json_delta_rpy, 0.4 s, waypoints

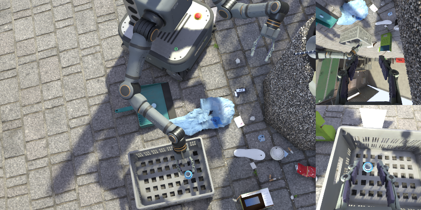R 530 -641 187, 46 -44 -77, -69 -72 0, 47. L 574 -18 423, 8 -83 -55, 98 16 -9, 56. Camera 780 -819 2092, -28 19 -94, 83 54 -13

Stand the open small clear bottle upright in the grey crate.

{"right": {"position": {"x": -2.6, "y": 3.1, "z": 64.0}, "rotation": {"roll": 0.1, "pitch": 0.2, "yaw": 0.1}}, "left": {"position": {"x": 0.0, "y": 0.2, "z": 0.1}}}
